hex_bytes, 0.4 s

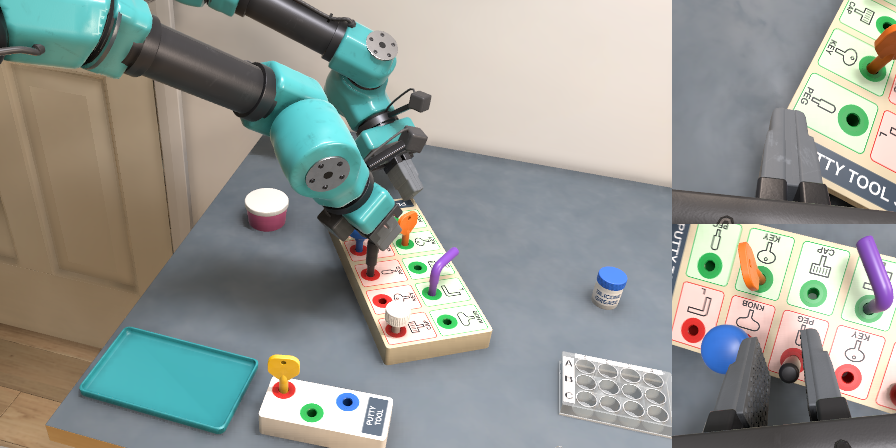R 77 569 765, 44 82 37, 64 0 -77, 25. L 139 621 939, 47 58 -67, -82 0 -57, 0. Camera 673, 2 59 80, 100 -4 0

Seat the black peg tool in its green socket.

71C80B94C800800800BBE7FF7FF7FF800800800FFF
